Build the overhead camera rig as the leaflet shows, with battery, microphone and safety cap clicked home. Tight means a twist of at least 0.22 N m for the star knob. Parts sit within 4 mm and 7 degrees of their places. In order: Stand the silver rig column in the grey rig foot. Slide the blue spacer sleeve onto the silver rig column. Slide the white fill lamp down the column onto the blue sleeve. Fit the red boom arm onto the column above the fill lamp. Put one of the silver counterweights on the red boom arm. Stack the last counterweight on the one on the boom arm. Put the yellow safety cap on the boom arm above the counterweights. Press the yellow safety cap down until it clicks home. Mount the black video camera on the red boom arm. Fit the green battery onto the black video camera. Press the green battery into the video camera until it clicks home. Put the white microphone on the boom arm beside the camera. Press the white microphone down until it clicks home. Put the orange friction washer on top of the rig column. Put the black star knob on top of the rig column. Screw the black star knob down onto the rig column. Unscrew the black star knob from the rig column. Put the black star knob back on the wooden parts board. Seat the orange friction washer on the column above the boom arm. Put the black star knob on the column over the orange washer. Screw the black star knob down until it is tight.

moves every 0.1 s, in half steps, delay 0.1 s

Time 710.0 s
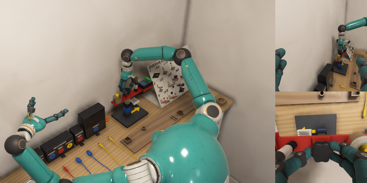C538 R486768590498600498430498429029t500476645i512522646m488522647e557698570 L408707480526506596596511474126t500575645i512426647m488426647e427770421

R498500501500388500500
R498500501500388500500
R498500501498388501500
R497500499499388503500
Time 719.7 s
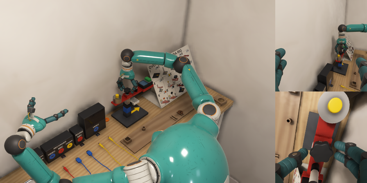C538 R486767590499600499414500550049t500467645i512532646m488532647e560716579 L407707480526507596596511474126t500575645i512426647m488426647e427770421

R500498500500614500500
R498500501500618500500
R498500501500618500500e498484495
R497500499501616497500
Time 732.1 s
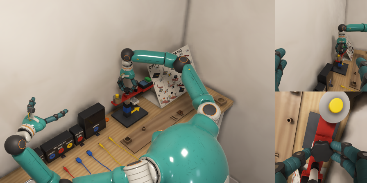C538 R486767590499600498411500546035t500474645i512525647m488526647e560716579 L407707480526507596596511474126t500575645i512426647m488426647e427770421

Rt500493500i500507500m500507500
R500500500t500493500
hold
Rt500498500
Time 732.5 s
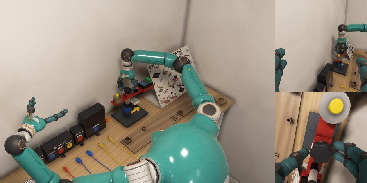C538 R486767590499600498411500546046t500468645i512531647m488531647e560716579 L407707480526507596596511474126t500575645i512426647m488426647e427770421

hold
R500500500500534500500
R500498500502582499500
R499498498501610497500
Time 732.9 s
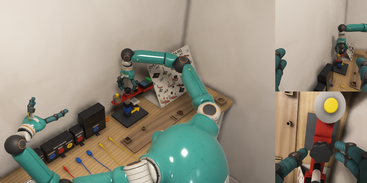C538 R486767590499600498416500554049t500466645i512533647m488533647e560716579 L407707480526507596596511474126t500575645i512426647m488426647e427770421

R497498499499616498500
R498500501500616500500e499484494
R500500500500616500500
R500500500500616500500
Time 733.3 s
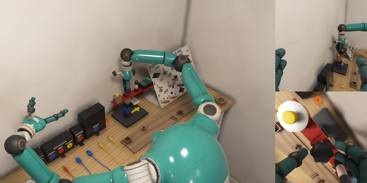C538 R486766590499600499496501600049t500466645i512533647m488533647e559713578 L407707480526506596596511474126t500575645i512426647m488426647e427770421

R498502501502618499500
R498498501502616499500
R498500501499616498500e497484493
R499502503499618498500
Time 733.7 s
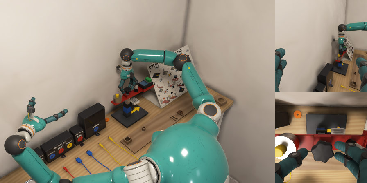C538 R486766590499600499566502575049t500466645i512533647m488533647e559711577 L407707480526507596596511474126t500575645i512426647m488426647e427770421

R498500501502616499500
R501498502502616499500
R503498501500616500500
R501500502500618500500e499482492
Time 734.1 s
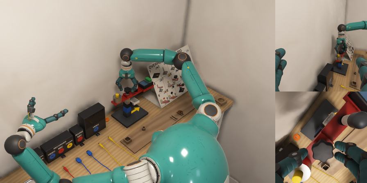C538 R486766590499600499599501486049t500466645i512533647m488533647e559708576 L407707480526506596596511474126t500575645i512426647m488426647e427770421

R501500502500618500500
R501500502501616497500
R503500501501616497500
R502500499500616500500
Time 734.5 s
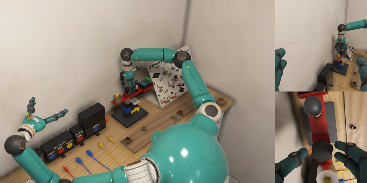C538 R486766591499600499553499415049t500466645i512533647m488533647e559705574 L407707480526507596596511474126t500575645i512426647m488426647e426770421

R503500501500616500500e497480488
R503500501499618498500
R500498500501616497500
R502504499501616497500
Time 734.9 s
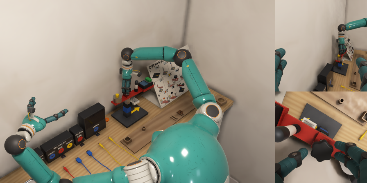C538 R486766591499600498468498405049t500466645i512533647m488533647e558701572 L408707480526506596596511474126t500575645i512426647m488426647e427770421

R502500499502614499500t500501501i500498500m500497500
R502498499500582500500t500504501i500495500m500494500
R500500500500538500500t500505500i500495500
Rt500506500i500495500m500494500
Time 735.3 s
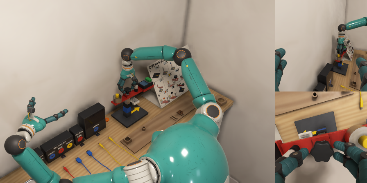C538 R486766591499600498415498448044t500469646i512530647m488529647e557698570 L407707480526506596596511474126t500575645i512426647m488426647e427770421

R500500500500502500500t500506500i500495500m500494500
Rt500505500i500495500m500494500
Rt500506500i500495500m500498500
R500500500500498500500t500504499i500498500m500496499
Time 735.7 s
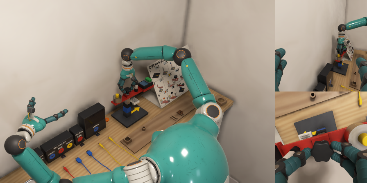C538 R486767591499600499414498450034t500474646i512526647m488525647e557698570 L407707480526507596596511474126t500575645i512426647m488426647e427770421

R500500500500464500500t500515495i500489497m500487496
R498500501500418500500t500525489i500481493m500478492
R498500501498392501500t500530486i500477491m500475490
R498500501499384503500e504512509
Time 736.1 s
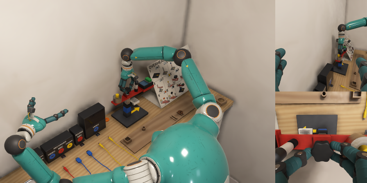C538 R486767591499600499440499420030t500476645i512524646m488523647e558700571 L407707480526507596596511474126t500575645i512426647m488426647e427770421

R497498499501382502500i500477491m500475490
R497498499500382500500
R497498499498384501500
R497500499498384501500
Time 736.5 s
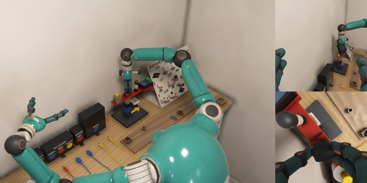C538 R486767591499600499523499403030t500477645i512524646m488523647e558703573 L407707480526507596596511474126t500575645i512426647m488426647e427770421

R499498498501382502500
R499498498501382502500
R499500498498384501500e500510504
R499500498498384501500
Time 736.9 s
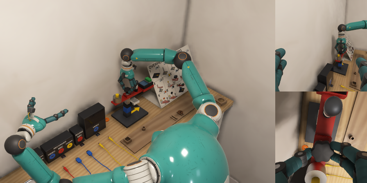C538 R486767591498600499590501456029t500477645i512524646m488523647e559707575 L407707480526507596596511474126t500575645i512426647m488426647e427770421

R499500498500382500500
R501500497500382500500
R501500497500384500500
R502500499500384500500
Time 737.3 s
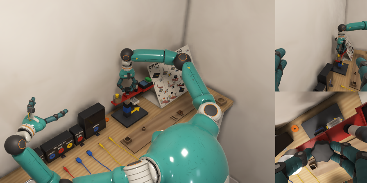C538 R485767590498600499595502531029t500477645i512524646m488523647e559709576 L407707480526507596596511474126t500575645i512426647m488426647e427770421

R502500499500384500500e500508504
R500500500500382500500
R500500500500382500500
R500500500500382500500
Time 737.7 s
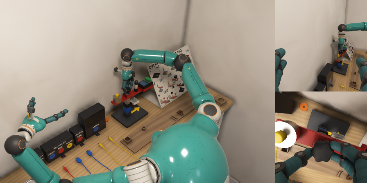C538 R486767590499600498527502596029t500477645i512524646m488523647e560712578 L407708480526507596596511474126t500575645i512426647m488426647e427770421

R500500500500382500500
R502500499500384500500e501506502
R500500500501384502500
R501500502501384502500t500526489i500478492m500477492
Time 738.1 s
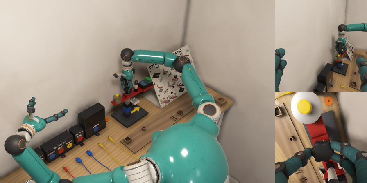C538 R486766590499600499443501582029t500477645i512524646m488523647e560715579 L407707480526507596596511474126t500575645i512426647m488426647e427770421

R500500500500416500500t500512496i500490497m500489497
R500500500500462500500t500499500i500501500m500501500
Rt500498500i500502500m500502500
R500500500500498500500t500498500i500503500m500503500
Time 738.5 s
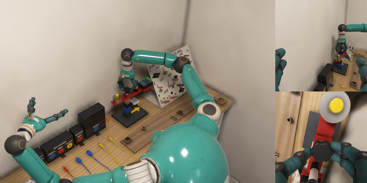C538 R486766590499600499411499545033t500475645i512525647m488524647e560716579 L407707480526507596596511474126t500575645i512426647m488426647e427770421

Rt500497500i500504500m500504500
Rt500493500i500507500m500508500
Rt500493500i500505500m500506500
hold
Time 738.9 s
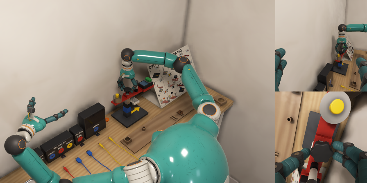C538 R486767590499600499411500545041t500471645i512529647m488529647e560716579 L407707480526507596596511474126t500575645i512426647m488426647e427770421

Rt500498500
R500500500500522500500
R499498498500562500500
R499498498500588500500e496484495
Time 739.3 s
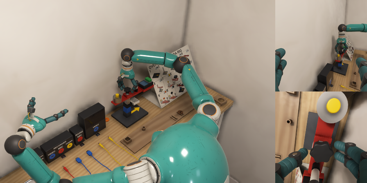C538 R486767590499600499417500556049t500467645i512532647m488533647e560716579 L407707480526507596596511474126t500575645i512426647m488426647e427770421

R498498501499598498500
R500500500499600498500
R500502500500598500500
R500500500502576499500t500505500i500495500m500494499
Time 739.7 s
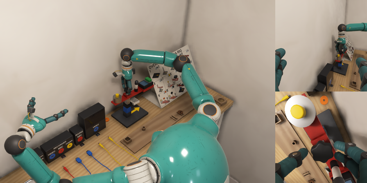C538 R486766590499600498476501597049t500467645i512532647m488533647e560714578 L407707480526507596596511474126t500575645i512426647m488426647e427770421

R500500500500540500500
R499500498500512500500i500495500
R500500500500502500500t500505500i500495500m500495500
Rt500505500i500495500
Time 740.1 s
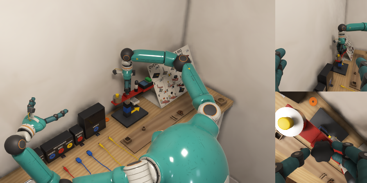C538 R486766590499600499503501600039t500471645i512527647m488527646e560713578 L407707480526507596596511474126t500575645i512426647m488426647e427770421

Ri500495500m500496500
Ri500495500m500501500
R500500500500480500500t500506499i500496499m500496499
R500500500500444500500t500517494i500488496m500487496
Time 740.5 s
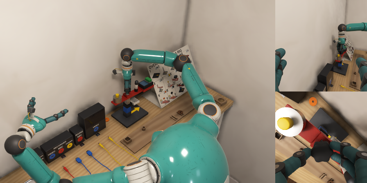C538 R486766590499600499503501600033t500474646i512524647m488525647e560713578 L407707480526507596596511474126t500575645i512426647m488426647e427770421

R500500500500418500500t500521492i500484494m500483495
R500500500500410500500t500521491i500483494m500483495
R500500500500408500500t500523490i500481493m500481494e503502501
R503500501498410501500t500526488i500479492m500479492
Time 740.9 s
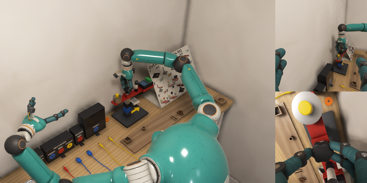C538 R486766590499600499444501583030t500477645i512523646m488524646e560715579 L407707480526507596596511474126t500575645i512426647m488426647e427770421

R501500502498430501500t500527488i500478492m500478492
R500500500500462500500
hold
R500500500500498500500
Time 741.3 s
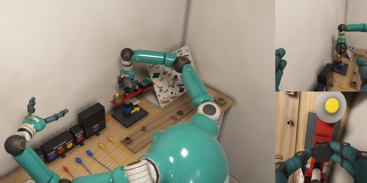C538 R486766590499600499415500553029t500477645i512523646m488524646e560716579 L407707480526506596596511474126t500575645i512426647m488426647e426770421

hold
hold
R500496500
R500494500
R500492500
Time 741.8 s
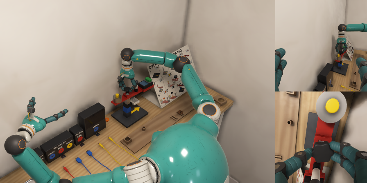C538 R486766590499600498415500552029t500477644i512523646m488524646e560716579 L407707480526507596596511474126t500575645i512426647m488426647e426770421

R500492500
hold
hold
hold
R500474500500502500500t500524490i500480492m500479493
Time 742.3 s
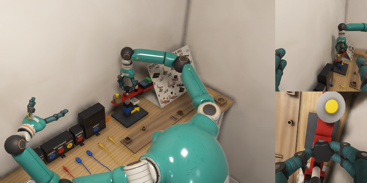C538 R486765590499600498415500552029t500477644i512523646m488524646e560715579 L407707480526507596596511474126t500575645i512426647m488426647e426770421

R504452500500506500500t500522491i500481493m500480494
R532448488501522502500t500521491i500482493m500481494
R561466475502538499500t500521492i500483494m500482494
R578500469502548499500t500520492
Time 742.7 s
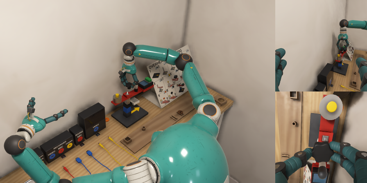C538 R491756588499600499421500562029t500477645i512523646m488524646e562711578 L407708480526506596596511474126t500575645i512426647m488426647e426770421

R581538466500552500500m500483494e590496515
R572568470500552500500m500483495
R563580474500552500500t500519493i500484495
R557588476497552499500
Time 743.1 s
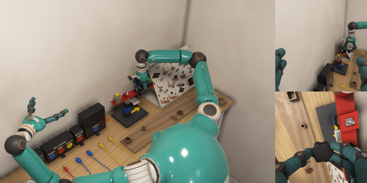C538 R507765582499600501450499587030t500477645i512523646m488524646e581710581 L407707480526506596596511474126t500575645i512426647m488426647e426770421

R557588476497550499500
R557588475500550500500
R558586474500552500500e544518500
R557586476500552500500e541516499
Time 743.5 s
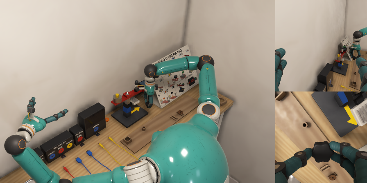C538 R520785577499600500487500599030t500477645i512523646m488524646e592716583 L407707480526506596596511474126t500575645i512426647m488426647e426770421

R554586478500550500500
R544588480499542498500
R529580487500534500500
R515566493500520500500
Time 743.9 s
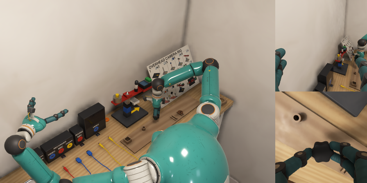C538 R529802573500600500518500598030t500477645i512523646m488524646e600721584 L407708480526507596596511474126t500575645i512426647m488426647e427770421

R505550498
R500534500
R500520500
R498508501
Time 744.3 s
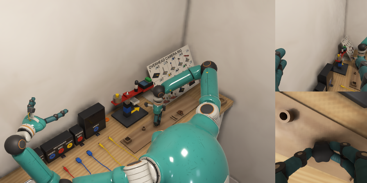C538 R531814572500600500527500596030t500477645i512523646m488524646e599726585 L407707480526507596596511474126t500575645i512426647m488426647e427770421

hold
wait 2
R500504500t500517494i500485495m500485495
Rt500512496i500489497m500489497
Rt500504499i500496499m500496499
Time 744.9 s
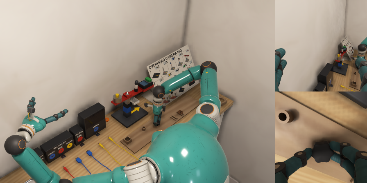C538 R531815572500600500527500596030t500477645i512523646m488524646e598727585 L407707480526507596596511474126t500575645i512426647m488426647e427770421

Rt500499500i500501500m500501500
Rt500498500i500502500m500502500
Rt500497500i500503500m500503500
Rt500497500i500504500m500504500
Rt500491500i500510500m500509500
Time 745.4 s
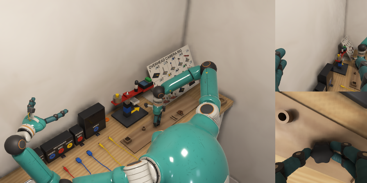C538 R531815572500600500527500596035t500473645i512525647m488527646e598727585 L407708480526507596596511474126t500575645i512426647m488426647e427770421

Rt500493500i500508500m500506500
hold
hold
hold
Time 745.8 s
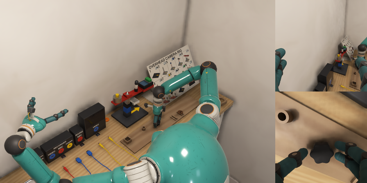C538 R531815572500600500527500596051t500466645i512534647m488533646e598727585 L407707480526506596596511474126t500575645i512426647m488426647e427770421

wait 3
R500496500
R500478500
R493458499502500504500t500503500i500496500m500496500
R470456492508496518500t500504500i500495500e506478493
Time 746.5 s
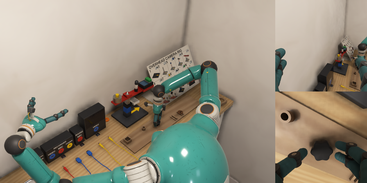C538 R531812572500600500527500596051t500466645i512534647m488533646e599726585 L407707480526507596596511474126t500575645i512426647m488426647e427770421

R443466482517492532500i500495500m500496500e498484496
R424480477521490541500t500504500i500495500m500496500
R414490475522488545500t500504500i500495500m500496500
R408494471520488546500t500504500i500495500m500496500
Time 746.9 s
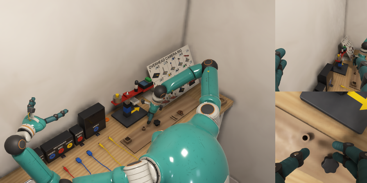C538 R520805569479597510523494597042t500470645i512529647m488529646e599723584 L407707480526506596596511474126t500575645i512426647m488426647e427770421

R403494469520488546500t500504500i500495500m500496500
R401494470518490540500t500504500i500495500m500496500
R399494471516490535500t500504500i500495500m500496500e433540506
R398492473512492532500t500504500i500495500m500496500e426538502
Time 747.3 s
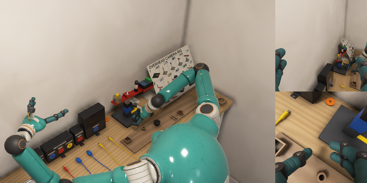C538 R496804562446581522517485597030t500476645i512522647m488524646e589731587 L407707480526507596596511474126t500575645i512426647m488426647e427770421

R402496476510494528500t500504501i500495500m500496501e427542498
R415516487509494520500t500504501i500495500m500496501
R430526501507496515500t500504500i500495500m500496500
R450534507t500505500i500495500m500494500
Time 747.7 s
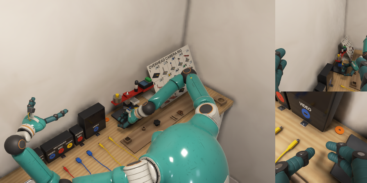C538 R475804558432569525515481597020t500480646i512516647m488519647e573740586 L407707480526506596596511474126t500575645i512426647m488426647e426770421

R463530510t500505500i500495500m500494500
R468524512t500505500i500495500m500495500
R472522510t500505500i500495500m500494500
R485514505t500505500i500495500m500494500
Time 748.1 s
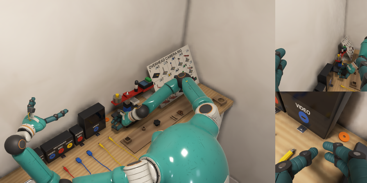C538 R467810560430567525515481597010t500485646i512511647m488514647e567746585 L407707480526507596596511474126t500575645i512426647m488426647e427770421

R496504502t500505500i500495500m500494500
Rt500505500i500496500m500494500
Rt500501500i500499500m500499500
R499502503501500502500t500505498i500496498m500496498
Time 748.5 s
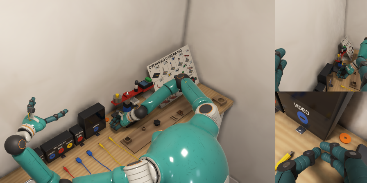C538 R465812561430567525515481597000t500491646i512506647m488507647e565748584 L407707480526507596596511474126t500575645i512426647m488426647e427770421

R495508513503498503500t500509496i500492497m500492497
R492512526506496504500t500513494i500490496m500490496
R491514533508494503500t500508496i500493497m500493497
R490514535509492505500t500501500i500499500m500499500
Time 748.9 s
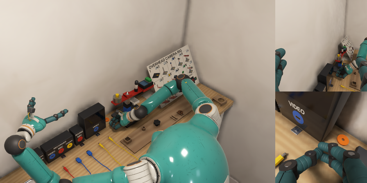C538 R464813565428565525514478596000t500496644i512502646m488503646e566749584 L407707480526507596596511474126t500575645i512426647m488426647e427770421

R487514534509492505500
R486512533510490502500
R484508529511490500500e495492498
R485504526511492500500e493490499
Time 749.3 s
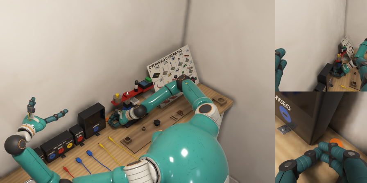C538 R461816572425562525508471595000t500494645i512503646m488503646e567751585 L407707480526507596596511474126t500575645i512426647m488426647e427770421

R484502523509492500500i500499499e493496499
R485506520506494499500e493500499
R484500518507496501500e490498498
R485500515
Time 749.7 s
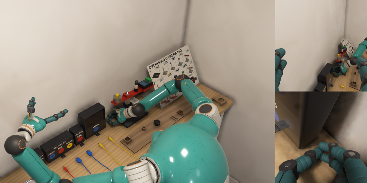C538 R458817577424560525503465594000t500494645i512503646m488503646e566749584 L407707480526507596596511474126t500575645i512426647m488426647e427770421

R486502513503498501500
R487502510504498498500
R487502510504500498500
R486500508503500501500
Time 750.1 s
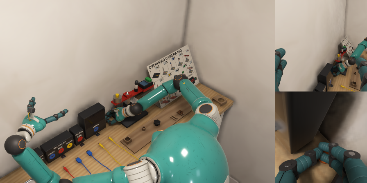C538 R455817579424559525502463593000t500494645i512504646m488503646e563749583 L407707480526507596596511474126t500575645i512426647m488426647e427770421

R492504506
R496508502
R500510500
R500510500
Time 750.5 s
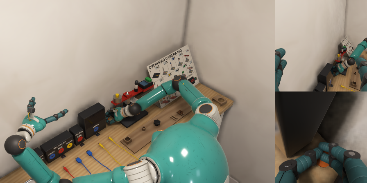C538 R453818581423559526502462592000t500494645i512504646m488503646e562750583 L407707480526507596596511474126t500575645i512426647m488426647e427770421

Ri500497499
hold
hold
hold
hold
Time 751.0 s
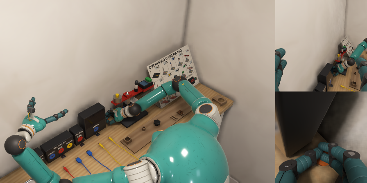C538 R453819581423559526502461592000t500495645i512503646m488504646e562751583 L407707480526507596596511474126t500575645i512426647m488426647e427770421

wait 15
R507504497
R514504492497500499500
R517504488496502500500
R518504487496502500500
R518504486496502500500
